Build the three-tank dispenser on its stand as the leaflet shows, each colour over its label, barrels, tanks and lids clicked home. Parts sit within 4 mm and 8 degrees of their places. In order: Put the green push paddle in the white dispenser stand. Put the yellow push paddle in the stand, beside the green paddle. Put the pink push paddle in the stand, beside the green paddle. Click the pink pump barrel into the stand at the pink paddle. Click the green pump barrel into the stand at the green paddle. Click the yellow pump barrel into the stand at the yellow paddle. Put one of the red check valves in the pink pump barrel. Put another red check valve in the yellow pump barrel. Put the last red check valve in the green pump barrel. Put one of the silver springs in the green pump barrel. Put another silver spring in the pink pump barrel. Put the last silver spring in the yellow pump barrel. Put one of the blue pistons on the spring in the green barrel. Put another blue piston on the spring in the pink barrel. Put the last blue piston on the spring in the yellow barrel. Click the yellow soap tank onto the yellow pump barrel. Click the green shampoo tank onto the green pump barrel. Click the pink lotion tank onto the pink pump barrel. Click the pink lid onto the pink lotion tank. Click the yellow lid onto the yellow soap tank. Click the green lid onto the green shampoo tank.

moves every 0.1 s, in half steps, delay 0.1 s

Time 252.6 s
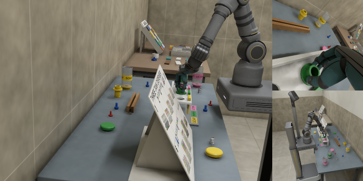C517 R557600613501600501462499593024t513519605i520555605m505556606e608496625

Rt500499500
Rt500498500i500502500m500502500
R499496503t500498500i500502500m500502500
R497474503500498500500t500495500i500506500m500507500
R491452509500494500500t500491500i500511500m500512499
R467446524500490500500t500491500i500512500m500512499
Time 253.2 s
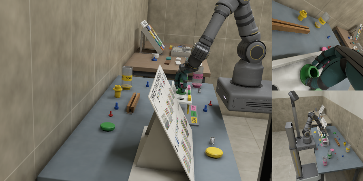C517 R556598613501600501462499592034t512515605i520560605m505562606e609496626

R442458542500484500500m500507500
R416482558500480500500t500497500m500503500
R401502567500476500500
R393514575500472500500
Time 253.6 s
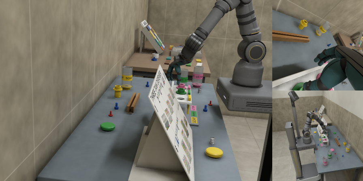C517 R547592620501600501454499589051t512507605i520571605m505571605e612494628

R390520577498470501500
R390522577498468501500
R390522577499468503500
R390522577499466503500e444536541
